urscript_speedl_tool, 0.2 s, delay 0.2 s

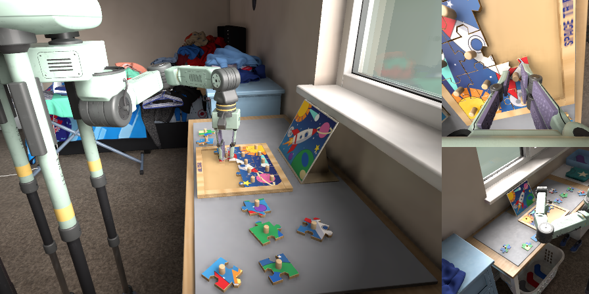R 9 411 882, 0 100 0, -98 0 20, 19. Base. Camera 452, -1 41 91, 100 3 0

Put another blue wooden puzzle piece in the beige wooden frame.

speedl(in_tool([0.010, -0.007, -0.057, 0.00, 0.00, 0.00]), a=5)
rq_move(199)
set_base([0.000, 0.000, 0.00])
